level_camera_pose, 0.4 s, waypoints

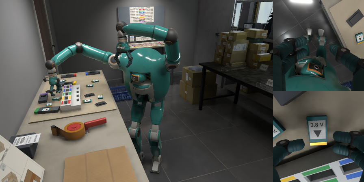R -643 586 1395, 0 100 -1, 12 1 99, 44, tips 0 -31 130, 12 30 131, -12 30 131. L -94 329 1249, 0 100 0, -95 0 31, 38, tips 0 28 145, 12 -27 146, -12 -27 146. Base. Camera 637, -1 38 92, 100 3 0
R339646599500600499512501599044t500500500i500500500m500500500 L476582562500600500405500531038t500500500i500500500m500500500 B500500500

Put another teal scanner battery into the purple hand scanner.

R339654598500600499511501599044t500499500
